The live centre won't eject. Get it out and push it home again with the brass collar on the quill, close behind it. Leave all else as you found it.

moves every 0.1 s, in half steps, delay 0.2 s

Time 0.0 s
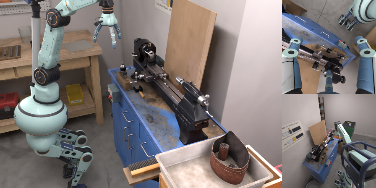C531 R463616588500600500460500592142t500418647i571541647m429541647e390593615

hold
R500496500
R500486500e499486499
R500474500e499472499
R500462500e499462499
R500452500e504462496
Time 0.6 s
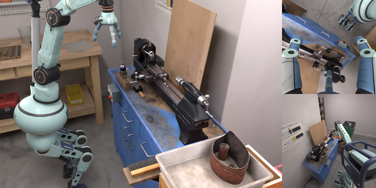C531 R463613588501600500460500592142t500418647i571541647m429541647e390590614

R500446500e506460495
R500450500e504460496
R500456500e501460499
R500460500e497458500
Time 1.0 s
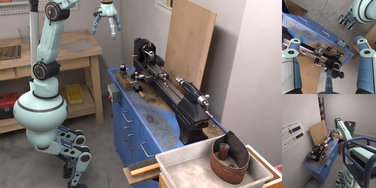C531 R463602588501600500460500592142t500418647i571541647m429541647e391582613

R501458499e500456500
R503456500e497454500
R501456501501500499500e496450501
R500456500e494450503
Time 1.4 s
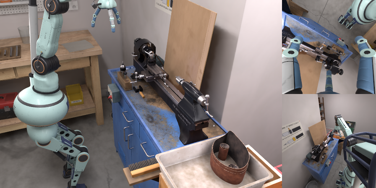C531 R463593588501600500460500592142t500418647i571541647m429541647e391572613

R500458500e494450503
R501462501e494448503
R500464500e491446503
R500472500e488446505
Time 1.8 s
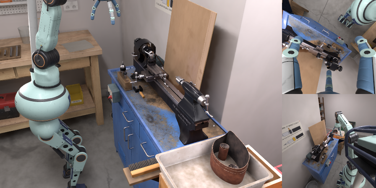C531 R463584588501600501460500592142t500418647i571541647m429541647e390561614

R500488500499500501500e490462504
R500498500
hold
hold
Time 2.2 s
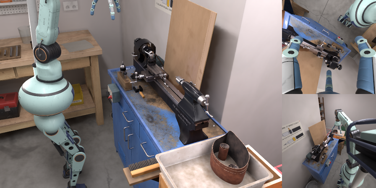C531 R464580588500600500460500592142t500418647i571541647m429541647e388553615

hold
hold
hold
B500498500
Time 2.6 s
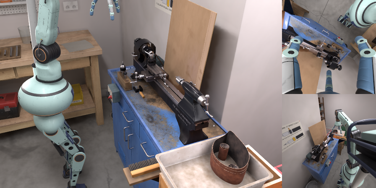C531 R463580588501600500460500592142t500418647i571541647m429541647e388554614

B500495500
B500492500
B500489500
B500487499
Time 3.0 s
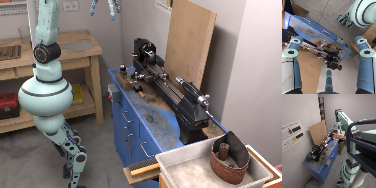C531 R463580586501600500460500592142t500418647i571541647m429541647e388554613

B500484499
B500482500
B500479500
B500477499
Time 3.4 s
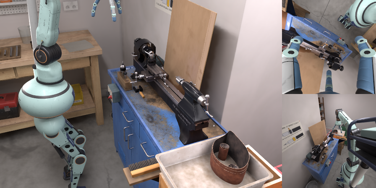C531 R466580580501600500460500592142t500418647i571541647m429541647e391554607

B500475499
B500473499
B500470499
B500469499
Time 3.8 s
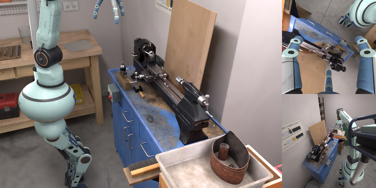C531 R470580570501600500460500592142t500418647i571541647m429541647e395554597

B499467499
B499466499
B500465499
B500464499
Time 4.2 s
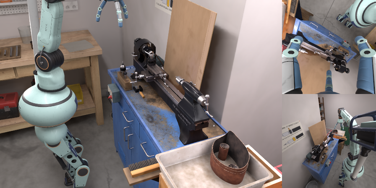C531 R476580556501600500460500592142t500418647i571541647m429541647e401554583

B500463499
B500461499
B500460499
B500460499
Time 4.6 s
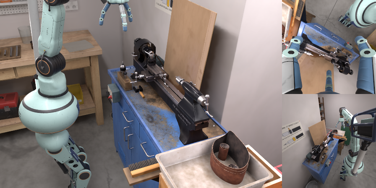C531 R482580541501600500461500592142t500418647i571541647m429541647e407554568

B500460499
B499460499
B499461499
B500460499
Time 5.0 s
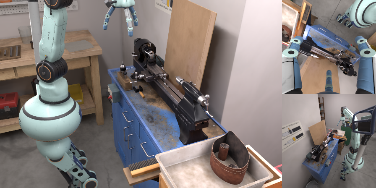C531 R488580524501600500461500592142t500418647i571541647m429541647e413554552

B500461499
B500461499
B500463499
B500464499
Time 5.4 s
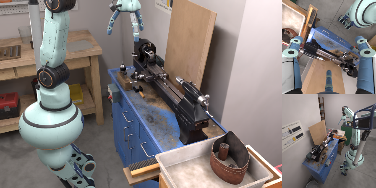C531 R495580508501600500461500592142t500418647i571541647m429541647e420554536

B500464499
B500466499
B499467499
B499469499
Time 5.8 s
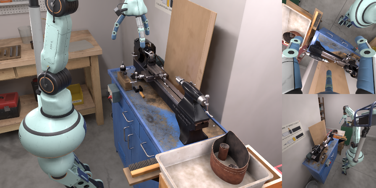C531 R500580494501600500462500592142t500418647i571541647m429541647e426554522

B500471499
B500474499
B500476499
B500478500
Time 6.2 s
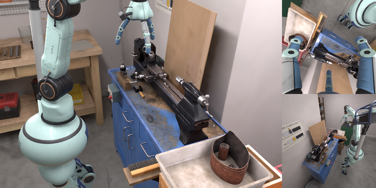C531 R505580481501600500462500592142t500418647i571541647m429541647e430554510

B500481500
B500483499
B500485499
B500487500
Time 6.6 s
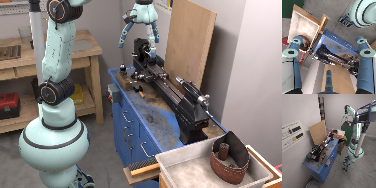C531 R508580473501600500462500592142t500418647i571541647m429541647e434554502

B500490500
B500493500
B500496500
hold
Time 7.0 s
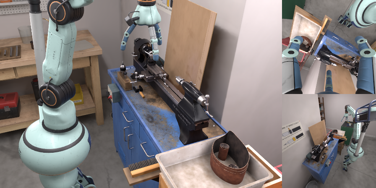C531 R510580469501600500462500592142t500418647i571541647m429541647e435554498

hold
R504504504t500501500i499500500m501500500
R522526521508498500500t500512500i490494500m510494500
R542550540517494503500
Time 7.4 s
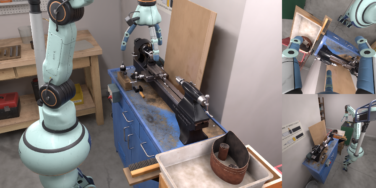C531 R510580469501600500462500592142t500418647i571541647m429541647e435554497

R548560548521494505500t500510499i491495499m509495499
R546564553522496506500t500507499i491495499m509495499
R539566554524498508500t500506500i490495500m510495500
R535566555524500508500t500505500i490494500m510494500
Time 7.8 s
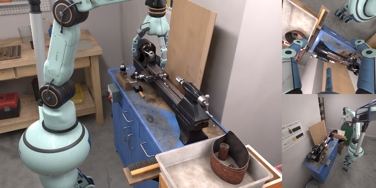C531 R519593480496599514459485590118t500432646i558533647m442533647e442556496

R529570555525504509500t500506500i489494500m511494500
R523570555525504512500t500507500i490494500m510494500
R518572554526506514500t500508500i490494500m510494500
R512574554526508517500t500509500i490494500m510494500
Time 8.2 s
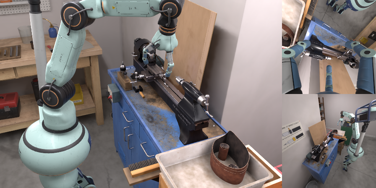C531 R526608492489594532462466586094t500440646i545526647m455526647e449558495

R506576554526510519500t500509500i490494500m510494500
R505578555526510522500t500509500i490494500m510494500
R502576552526512522500t500511500i490494500m510494500
R497576555526514525500t500512500i490494500m510494500
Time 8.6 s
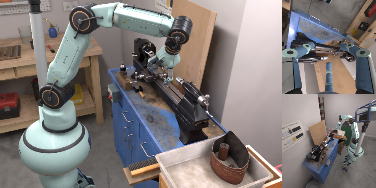C531 R527624505479584550474446580068t500451647i534519647m466520647e456562494

R494574555524514526500t500512500i489494500m510494500
R492576556523514528500t500512500i490495500m510494500
R489574556524516529500t500512500i495497500m505497500
R487574556523518531500t500512500i497498500m504498500
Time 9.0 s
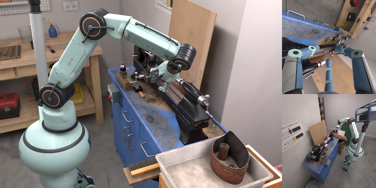C531 R526640518469567567495428570040t500466647i522513647m478513647e465567494

R484576556521520532500t500503499i494496498m506497498
R481576556520520533500t500512494i481489490m519489490
R480574554520522533500t500504499i495497498m505497498
R477576554519522535500t500513496i488493493m512493493
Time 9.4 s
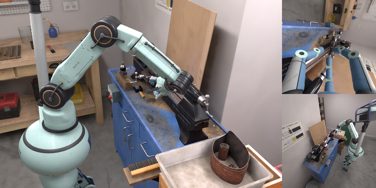C531 R522656530466547581522420556019t500477645i513507644m487508644e474575494

R475574553514522536500t500497503i511506505m489506505
R474574554511524536500t500496503i510506505m490506505
R474572554509522533500
R472574556506520533500
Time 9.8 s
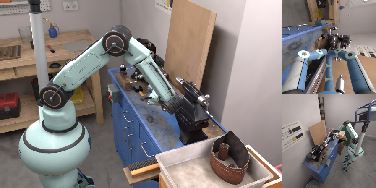C531 R517672543470528591552425540018t500481645i514508645m486508645e483584495

R474570557502520531500
R477570560497518530500
R479566563492514524500
R482562569491510519500
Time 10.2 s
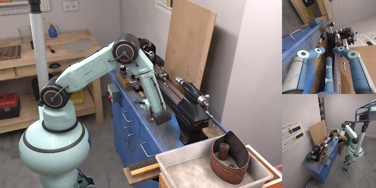C531 R512687555478520595573439530026t500479647i518510647m482510647e491594499

R486556573487506515500
R489552576485502511500
R491544582486500505500
R493538586486498502500
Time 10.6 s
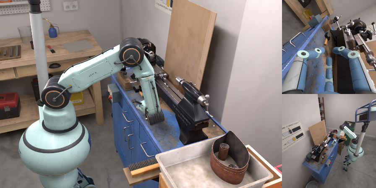C531 R508700571480526594581451531026t500479647i518510647m482511647e494601511

R494530588486498499500
R494526588487496498500
R491522590490496495500
R491518590492496494500
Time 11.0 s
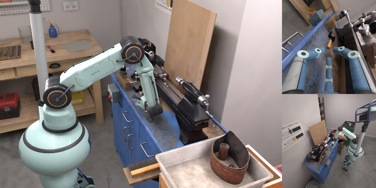C531 R507708591477535591581455538026t500479647i518510647m482511647e493603525

R490514592493498495500
R486512584494498497500
R490508553
hold
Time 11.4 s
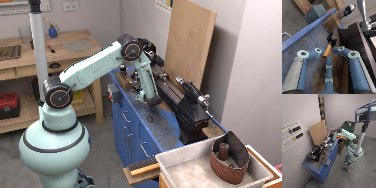C531 R504711610475540588578455542026t500479647i518510647m482511647e489606539

hold
hold
R500500500
hold
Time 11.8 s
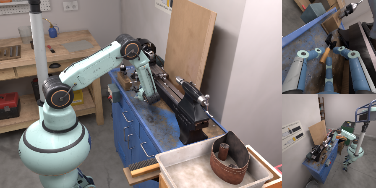C531 R504712612476540588578455543026t500479647i518510647m482511647e488606540

R500502508
R499502525
R499504537
R499506540
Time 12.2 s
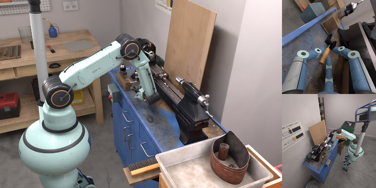C531 R504712615475540588578455543026t500479647i518510647m482511647e488607541

R497510538
R497514535
R497520532
R498524527
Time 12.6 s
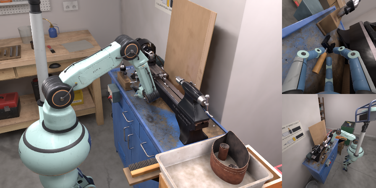C531 R503714623475540588578455543026t500479647i518510647m482511647e487610546

R498520518
R497510508
R499504501
R500502500
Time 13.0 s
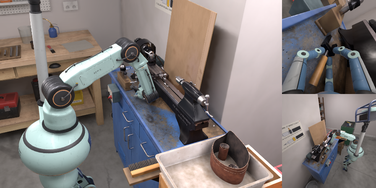C531 R503718627476541588578455543025t500479647i518510647m483512647e487614549

Rt500505500i495497500m503495500
hold
Rt500505500
Rt500504499i495497498m504496498
R502500487t500507497i491495496m508494496
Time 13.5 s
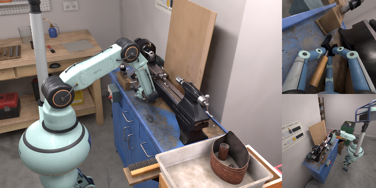C531 R503718627476541588578455543017t500483647i514508647m486509647e487614549

R508500465t500501500i501500500m500499500
R515498448t500499501
R516500441i504502502m497500501
R516500438i502501501
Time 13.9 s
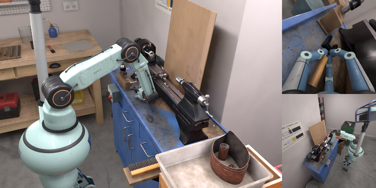C531 R504718622476540588578455542010t500486646i510506645m489507646e489613546

R514500438500500500500m498499501
R516500438
R516500438m499499500
R515500440500502500500t500501499
